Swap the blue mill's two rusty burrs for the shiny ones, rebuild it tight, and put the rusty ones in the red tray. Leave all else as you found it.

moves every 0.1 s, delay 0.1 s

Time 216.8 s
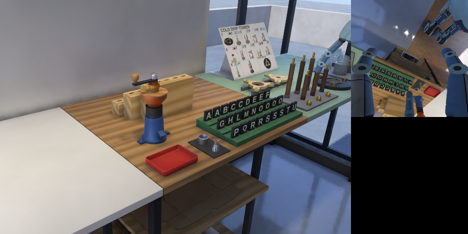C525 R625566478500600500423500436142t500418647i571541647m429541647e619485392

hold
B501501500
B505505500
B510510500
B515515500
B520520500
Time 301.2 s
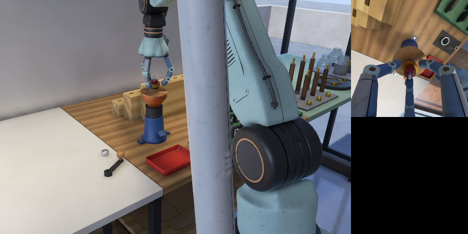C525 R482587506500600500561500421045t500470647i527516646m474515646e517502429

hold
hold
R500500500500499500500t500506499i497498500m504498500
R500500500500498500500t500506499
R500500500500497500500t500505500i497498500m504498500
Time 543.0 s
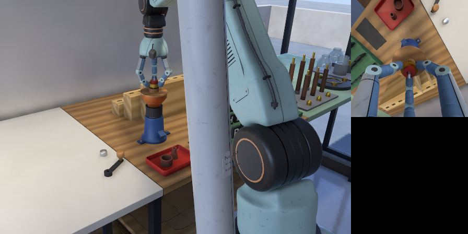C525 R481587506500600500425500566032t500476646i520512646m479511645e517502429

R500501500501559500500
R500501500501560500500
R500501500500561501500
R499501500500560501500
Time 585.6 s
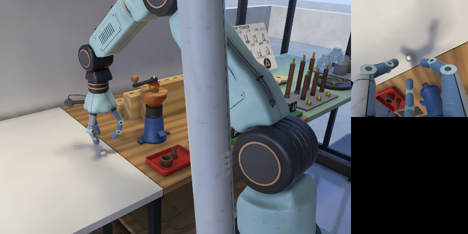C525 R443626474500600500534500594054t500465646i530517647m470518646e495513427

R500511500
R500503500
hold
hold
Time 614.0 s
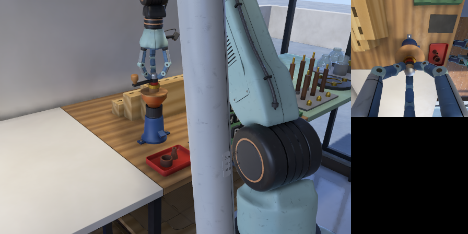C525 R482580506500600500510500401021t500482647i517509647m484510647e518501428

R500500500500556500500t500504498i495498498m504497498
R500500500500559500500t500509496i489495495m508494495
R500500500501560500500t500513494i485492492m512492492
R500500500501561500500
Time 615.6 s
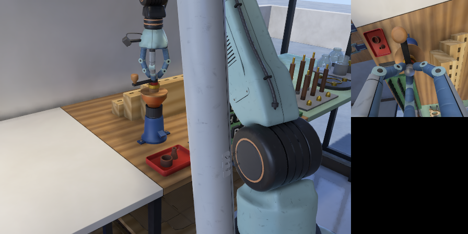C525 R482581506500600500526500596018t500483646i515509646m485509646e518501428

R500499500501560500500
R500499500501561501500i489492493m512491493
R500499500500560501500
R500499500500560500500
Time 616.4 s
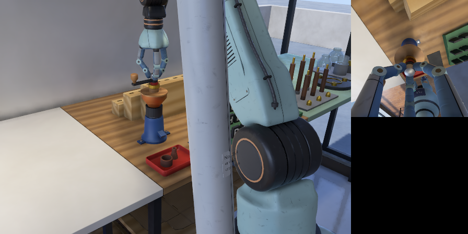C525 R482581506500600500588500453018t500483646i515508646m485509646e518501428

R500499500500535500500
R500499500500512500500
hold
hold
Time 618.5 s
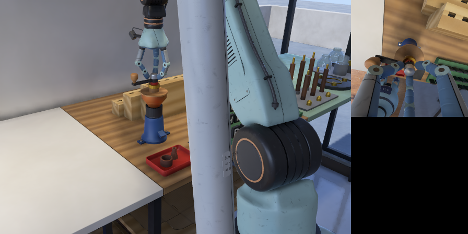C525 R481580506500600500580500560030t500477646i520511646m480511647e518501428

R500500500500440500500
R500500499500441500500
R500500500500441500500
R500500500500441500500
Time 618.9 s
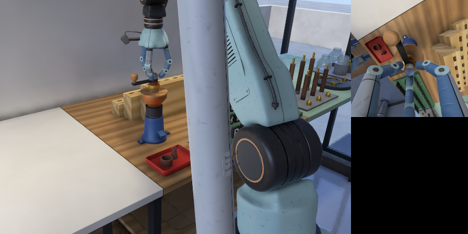C525 R481580506500600500504500600030t500477646i520511646m480511647e518501428

R500500500499441499500
R500500500499441499500
R500501500499441500500
R500500500500440500500
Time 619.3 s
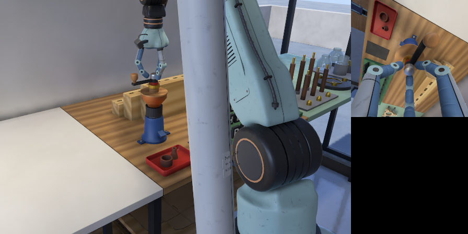C525 R481580506500600500426500568030t500477646i520511646m480511647e518501428

R500500500500440500500
R500500500499442500500
R500500500499441500500
R500500500500441500500
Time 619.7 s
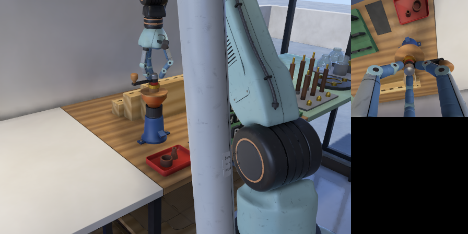C525 R482580506500600500401500486030t500477646i520511646m480511647e518501428

R500500500500440500500
R500500500500441500500
R500500500500446500500
R500500500500466500500
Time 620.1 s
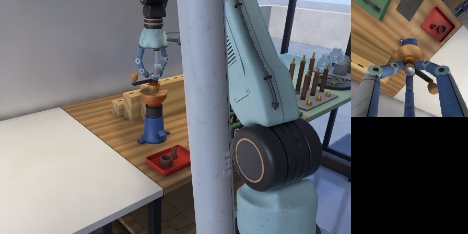C525 R481580506500600500448500415030t500477646i520511646m480511647e518501428

R500500500500487500500
hold
hold
hold
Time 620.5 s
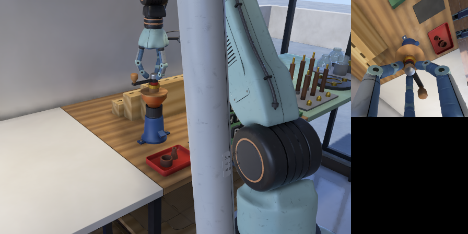C525 R482580506500600500466500406030t500477646i520511646m480511647e518501428

hold
hold
R500501500
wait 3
R500500500500501500500t500504500i497498501m505497500
R500500500500502500500
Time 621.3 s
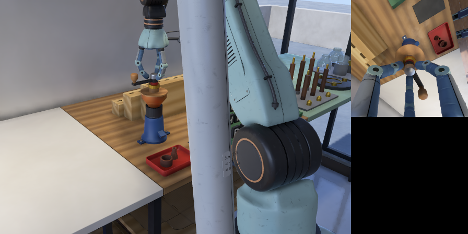C525 R482581506500600500466500406030t500477646i520511646m480511647e518501428

R500500500500503500500t500504500i496498500m505497500
R500500500500506500500t500504500i495497500m505497500
R500500500500524500500t500504501i495497500m501500500
R500500500500544500500t500502499i496498498m505497498
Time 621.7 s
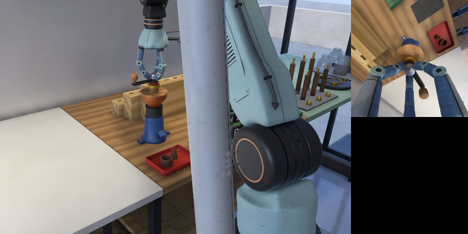C525 R481580506500600500457500410021t500481647i517509647m485509648e518501428

R500500500500555500500t500509496i487494493m513492493
R500500500500558500500t500515492i480490488m520487487
R500500500500561500500t500517491i478489486m522486485
R500500500500559500500t500516491m521487486
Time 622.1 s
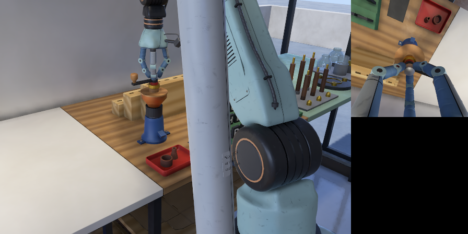C525 R481581506500600500405500470018t500483646i515508646m486508647e518501428

R500499500500551500500
R500499500500544500500
R500499500500536500500
R500499499501531500500
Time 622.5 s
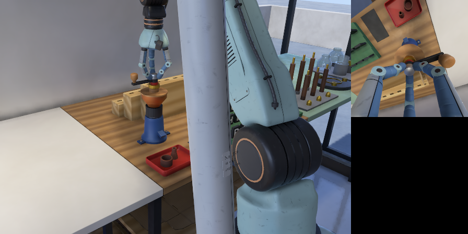C525 R482581506500600500409500541017t500483646i515508646m486508647e518501428

R500499499501530500500
R500499500500529500500
R500499500500529500500
R500499500500529500500
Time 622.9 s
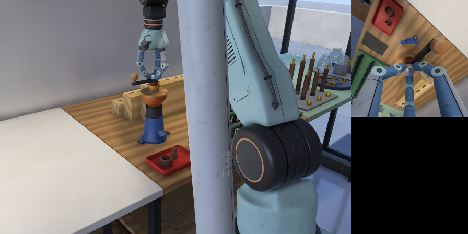C525 R482581506500600500435500576017t500483646i515508646m486508647e518501428

R500499499500529500500
R500499499500529500500
R499499500500530500500
R499499500500529500500
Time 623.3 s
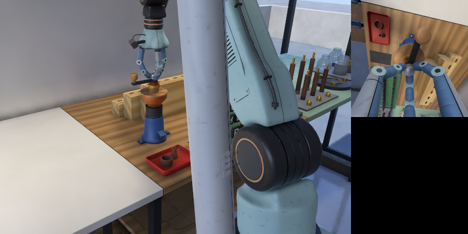C525 R482581506500600500474500597017t500483646i515508646m486508647e518501428

R499499500500529500500
R499499499500529500500
R499499499501529500500i479491488m520486486
R499499500501529500500
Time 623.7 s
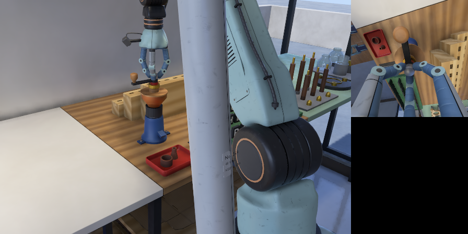C525 R482581506500600500517500598017t500483646i515507646m486509647e518501428

R499499500500529501500
R499499500500529501500
R499499500500530500500
R499499500500529500500i478493487m519483486
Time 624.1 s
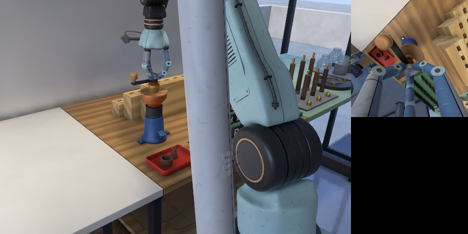C525 R482581506500600500557500582018t500483646i516506646m487511647e518501428

R500499500500521500500m517480486
R500499500501514500500i477495488
R499499500501510500500
R499499500500510500500
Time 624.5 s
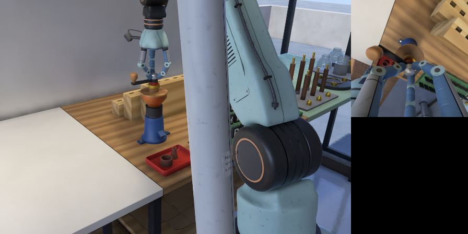C525 R482581506500600500578500562017t500483646i516505646m488511647e518501428

R500500500500498500500i477497488m516478486
hold
hold
hold
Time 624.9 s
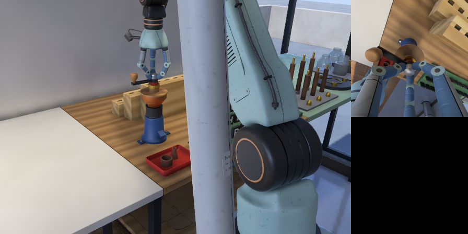C525 R482581506500600500578500563017t500483646i515507646m486508647e518501428

hold
R500500500500499500500t500510495i486495493m513489491
R500500500500498500500t500502499i496499499m503497499
R500500500500498500500t500499500i501501500m499501500
R500499500500498500500t500497500i503502500m497502500
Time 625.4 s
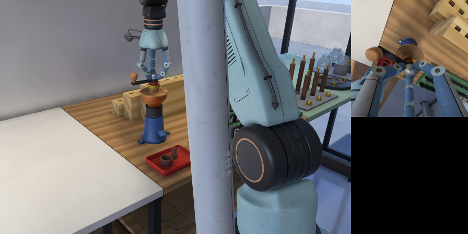C525 R482581506500600500576499564019t500482646i516507646m485509647e518501428

R500492500500501500500t500494500i506504500m493504500
R501484499500504500500t500484500i513509500m485508499
R503475495t500488500i511508500m489506499
R505470489t500493500i507505500
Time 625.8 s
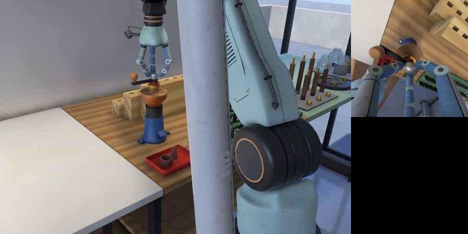C525 R482576505500600500578499563041t500470646i524513646m475515647e519499426

R511468477m498501500
R517471465
R522473457
R523478454499500500500
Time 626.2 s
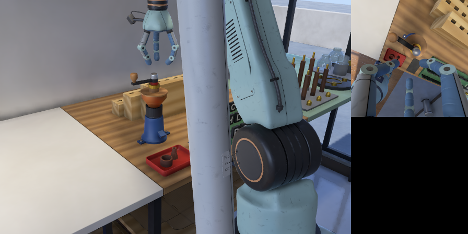C525 R487563494500600501578499563050t500467646i529516646m471517646e525490412

R522484457
R518490464499500500500
R513497474
R508503485
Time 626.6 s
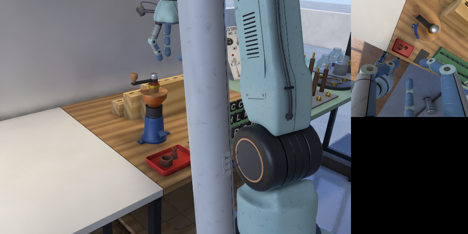C525 R496557477499600501578500563050t500467646i529516646m471517646e532484396

R504504494
R501502498
hold
hold
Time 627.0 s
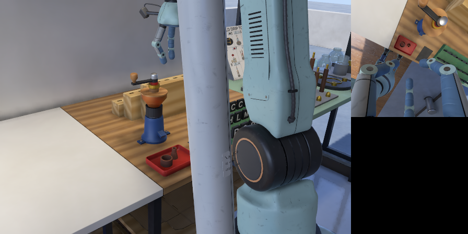C525 R497558474500600500578500563050t500467646i529516646m471517646e533484395

hold
hold
hold
hold
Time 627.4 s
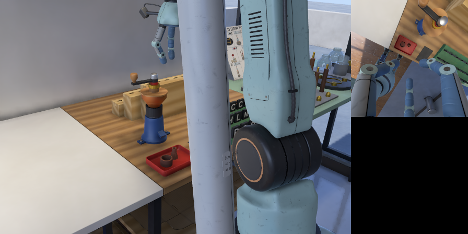C525 R497558474500600500578500563050t500467646i529516646m471517646e533484395

hold
hold
hold
hold
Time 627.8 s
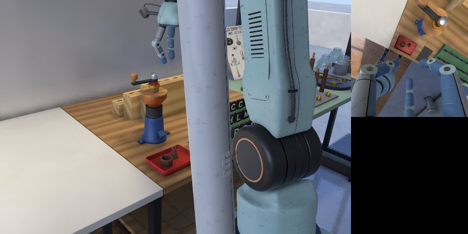C525 R497558474500600500578500563050t500467646i529516646m471517646e533484395

done
